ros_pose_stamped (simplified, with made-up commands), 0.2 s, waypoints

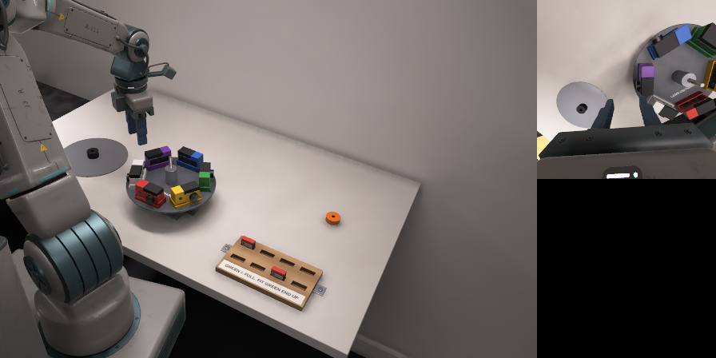R 503 120 138, 0 0 -100, -66 -75 0, 45. Camera -363 -355 759, 78 14 -61, 23 -97 8
pose: {position: {x: 0.5032, y: 0.1201, z: 0.1380}, orientation: {x: 0.936, y: -0.351, z: 0.001, w: 0.001}}
gripper: {position: 0.0449}

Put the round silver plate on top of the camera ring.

pose: {position: {x: 0.5203, y: 0.1806, z: 0.1249}, orientation: {x: 0.945, y: -0.326, z: 0.001, w: 0.001}}
